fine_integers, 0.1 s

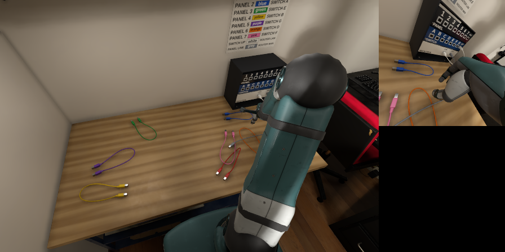R 522 -314 920, 18 2 -98, 69 -71 11, 14, tips 15 27 124, 15 67 126, 6 43 74. Base. Head -15 49. Camera 15 153 1562, 64 -17 -75, -26 -97 0
52239,-31364,92018,28466,11739,2666,1357,1479,2681,12408,1502,6738,12571,647,4340,7440,0,0,0,-2585,8504

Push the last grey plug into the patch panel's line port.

50335,-27453,89491,26415,15056,205,1338,1493,2686,12409,1484,6719,12569,637,4326,7378,3,0,3,-2582,8500
